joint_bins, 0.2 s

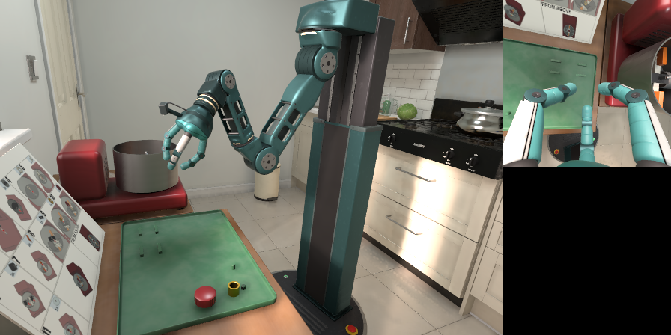R joints 7 26 129 24 -110 127, 534 -47 211, 40 -27 -88, -59 -80 -2, 40, tips 0 -28 153, 24 14 153, -25 14 153. Torso joints 614. Base. Camera 824 664 445, -58 -75 -31, -80 60 4

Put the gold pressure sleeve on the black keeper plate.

113 125 119 140 129 123 68 128 128 128 128 128 128 128 128 128 128 128 128 128
